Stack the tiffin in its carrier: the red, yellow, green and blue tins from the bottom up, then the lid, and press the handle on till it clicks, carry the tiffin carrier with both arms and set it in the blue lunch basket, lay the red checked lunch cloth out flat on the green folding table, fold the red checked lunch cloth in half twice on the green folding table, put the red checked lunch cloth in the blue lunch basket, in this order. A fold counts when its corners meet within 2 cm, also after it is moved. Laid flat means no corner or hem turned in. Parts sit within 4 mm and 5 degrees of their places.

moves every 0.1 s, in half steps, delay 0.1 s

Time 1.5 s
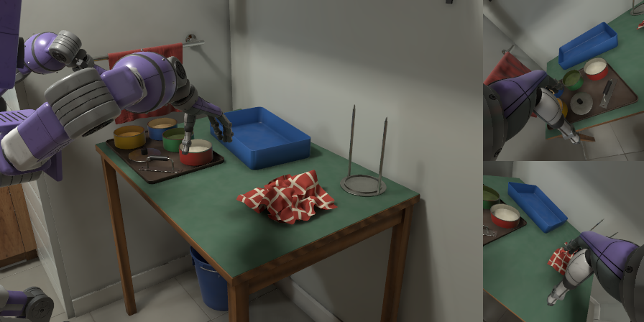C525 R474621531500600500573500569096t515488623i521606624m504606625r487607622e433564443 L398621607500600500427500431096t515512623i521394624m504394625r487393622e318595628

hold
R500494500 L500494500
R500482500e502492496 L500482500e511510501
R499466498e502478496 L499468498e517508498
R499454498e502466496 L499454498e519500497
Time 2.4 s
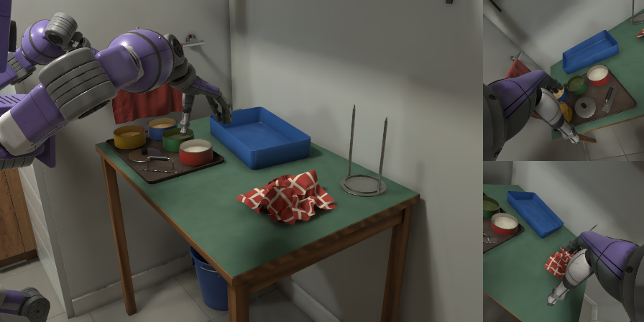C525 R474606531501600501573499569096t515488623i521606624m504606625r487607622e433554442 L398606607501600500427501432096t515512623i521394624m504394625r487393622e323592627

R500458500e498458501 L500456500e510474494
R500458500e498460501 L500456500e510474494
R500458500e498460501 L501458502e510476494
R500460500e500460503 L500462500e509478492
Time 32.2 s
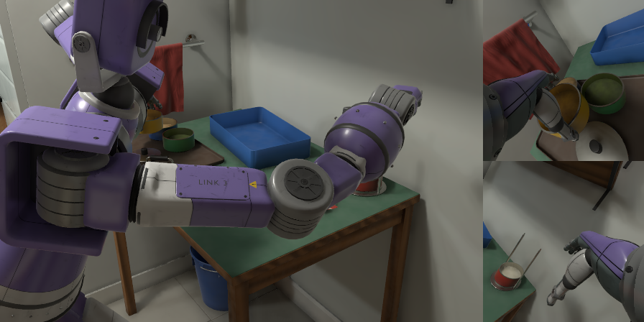C525 R585601506527582550539443572096t515488623i521606624m504606625r487607622e517592409 L423644634503599512469512406096t515507623i524370610m503392626r486396621e391551555

L600496441500514500500e499500498
L602498440500516500500e505502506
L599498440499516498500
L599496440499516498500
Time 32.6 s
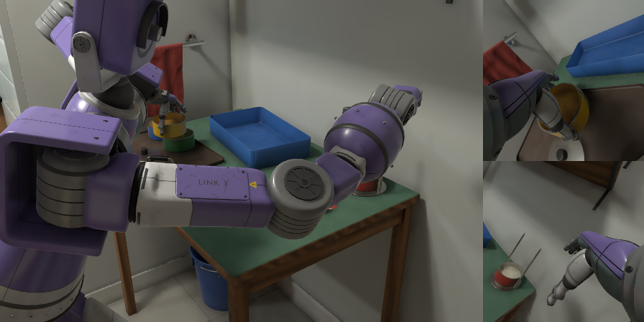C525 R585601506527582550539443572096t515488623i521606624m504606625r487607622e517592409 L444644622505599511459512410096t515507623i524370610m503392626r486396621e391551555

L597496441500514500500
L600496441500514500500
L603496439499516498500
L600496441500516500500
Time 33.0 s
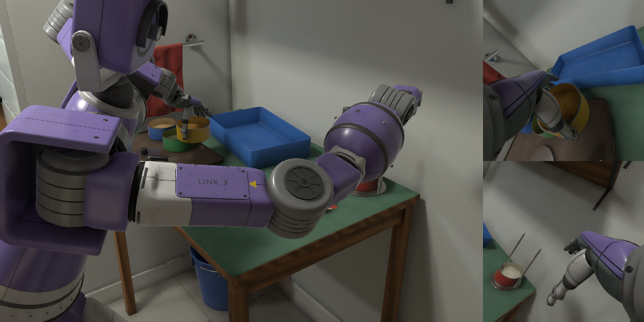C525 R585601506527582550539443572096t515488623i521606624m504606625r487607622e516592409 L465643610506599511450512414096t515507623i524370610m503392626r486396621e396553560

L602496440500516500500
L599496440500516500500
L599496440499516498500
L602496440499516498500
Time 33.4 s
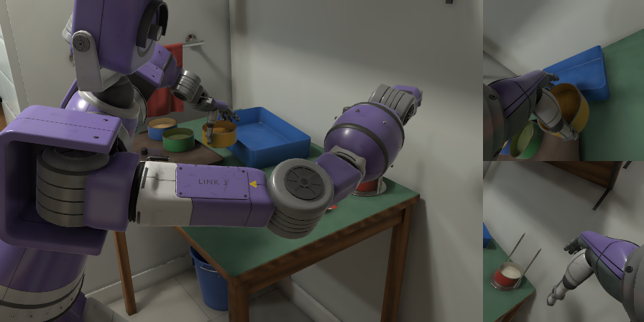C525 R585601506527582550539443572096t515488623i521606624m504606625r487607622e517592409 L486643598507599510440512421096t515507623i524370610m503392626r486396621e406558566

L602496440500516500500
L597496441500516500500
L597496441502516499500
L599496440502516499500
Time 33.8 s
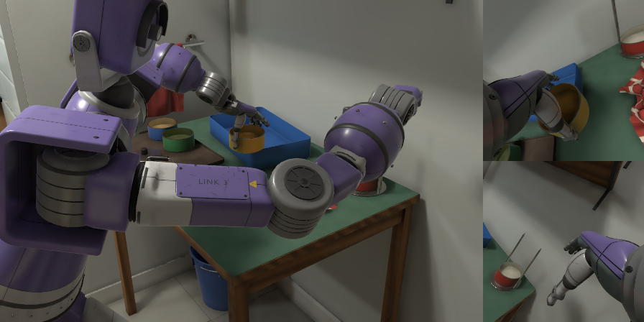C525 R585601506527582550539443572096t515488623i521606624m504606625r487607622e517592409 L507642586508599509432512428096t515507623i524370610m503392626r486396621e419567573

L600498441500516500500
L600498441499516498500
L602500440499516498500
L597500441502512499500
